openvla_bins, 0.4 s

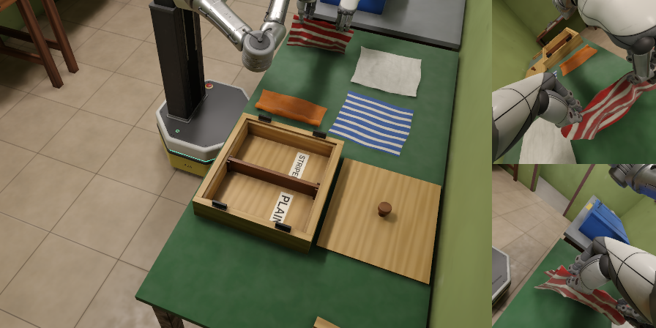R 230 -588 1693, -1 63 77, 37 -72 59, 2, tips 17 39 134, 25 52 135, 7 62 134, -11 54 132. L 375 -543 1656, -1 63 78, 37 -72 59, 0, tips 16 -38 136, 26 -53 135, 7 -53 137, -11 -52 132. Base. Camera 1064, 1 -63 -77

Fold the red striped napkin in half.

121 149 127 128 128 128 0 128 128 128 128 128 128 128 128 128 128 128 128 121 149 127 128 128 128 0 128 128 128 128 128 128 128 128 128 128 128 128 128 128 128
